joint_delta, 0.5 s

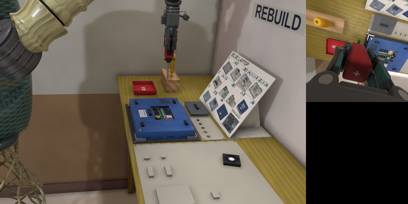R joints 132 14 33 83 -38 -64 -106, 847 -103 273, -1 -1 -100, -64 -77 2, 41. Torso joints 690. Camera -240 -1053 607, 66 63 -40, 71 -71 5

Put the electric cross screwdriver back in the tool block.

R433400539309536416475490
